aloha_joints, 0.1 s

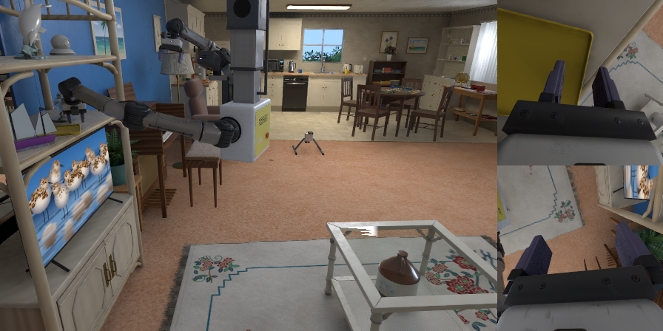R joints 146 13 -102 61 -33 101 -48, 442 -26 1459, 5 30 -95, 96 24 12, 94. L joints 109 37 -91 40 -71 86 -37, 710 397 1202, 35 -32 -88, -68 -74 0, 42. Torso joints 452. Base. Camera -548 1584 1539, 30 -89 -35, -95 -32 1
[1.900, 0.653, -1.589, 0.702, -1.234, 1.502, -0.653, 0.45, 2.548, 0.234, -1.776, 1.065, -0.581, 1.766, -0.845, 1.00, 0.452, 0.000, 0.000, 0.000]

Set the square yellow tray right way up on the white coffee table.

[1.900, 0.670, -1.588, 0.732, -1.234, 1.499, -0.644, 0.42, 2.548, 0.235, -1.776, 1.065, -0.581, 1.766, -0.845, 1.00, 0.452, 0.000, 0.000, 0.000]
